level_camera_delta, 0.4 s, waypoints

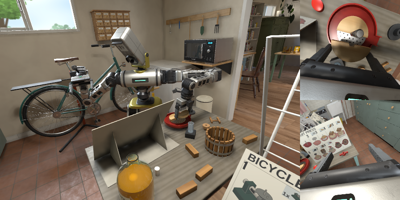R -435 276 875, 29 41 -87, -95 3 -30, 110. L 183 467 863, -10 98 16, 82 -1 57, 107. Base. Camera 570, -2 39 92, 100 6 0

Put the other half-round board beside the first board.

L491529513500501502495 B500500500
